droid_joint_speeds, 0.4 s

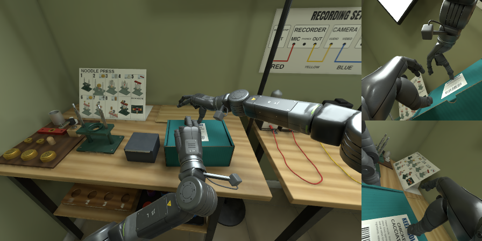R joints 106 19 -113 63 -5 22 109, 672 34 158, 27 48 -83, 42 72 55, 96, tips 16 -6 123, 23 104 125, 6 106 125, -10 40 66, -21 39 60. L joints 40 4 -55 118 -55 -84 48, 519 26 169, 85 22 -49, -49 -4 -87, 59, tips 15 -10 124, 24 -84 126, 6 -84 125, -10 -40 66, -21 -39 60. Torso joints 244. Base. Head 6 29. Camera 125 9 492, 82 9 -56, 11 -99 -1

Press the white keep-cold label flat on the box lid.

[0.00, 0.00, 0.00, 0.00, 0.00, 0.00, 0.00, 0.00, 0.000, 0.000, 0.000, 0.000, 0.000, 0.000, 0.000, 0.000, 0.000, 0.000, 0.000, 0.000, 0.000, 0.000, 0.000, -0.03, 0.15, 0.09, 0.55, 0.12, -0.22, -0.35, 0.00, 0.000, 0.040, -0.002, 0.000, -0.041, -0.004, 0.000, -0.042, 0.001, 0.000, 0.000, 0.000, 0.000, 0.000, 0.000, 0.000, 0.000, 0.000, 0.000, 0.00, 0.00]
